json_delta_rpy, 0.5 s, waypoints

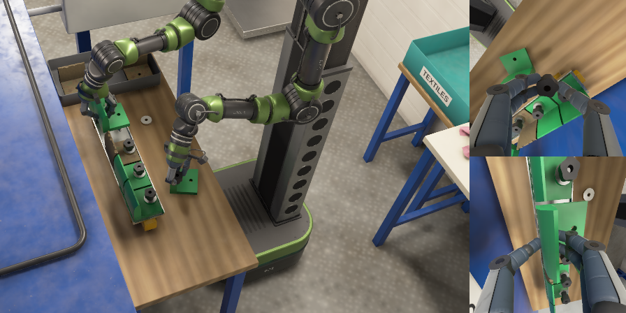R 598 -69 1012, -16 -2 -99, -99 -1 16, 16, tips 0 -17 145, 12 16 146, -12 16 147. L 463 237 1017, 0 0 -100, 74 67 0, 25, tips 0 22 145, 12 -19 146, -12 -20 146. Base. Camera 872 1172 2438, -33 -52 -79, -91 41 11

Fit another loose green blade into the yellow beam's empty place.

{"right": {"position": {"x": -0.8, "y": 0.2, "z": -26.9}, "grip": 0.01, "thumb": {"thumb_x": 0.0, "thumb_y": 22.9, "thumb_z": -10.9}, "index": {"index_x": 0.0, "index_y": -19.0, "index_z": -8.8}, "middle": {"middle_x": 0.0, "middle_y": -20.2, "middle_z": -8.9}}, "left": {"position": {"x": -0.1, "y": 0.0, "z": 0.1}, "rotation": {"roll": 0.0, "pitch": 0.0, "yaw": 0.1}, "grip": 0.08, "thumb": {"thumb_x": 0.0, "thumb_y": -22.0, "thumb_z": -8.0}, "index": {"index_x": 0.0, "index_y": 18.8, "index_z": -7.3}, "middle": {"middle_x": 0.0, "middle_y": 19.2, "middle_z": -7.6}}, "base": {"forward": -0.1, "left": 0.2, "turn_left": 0.0}}
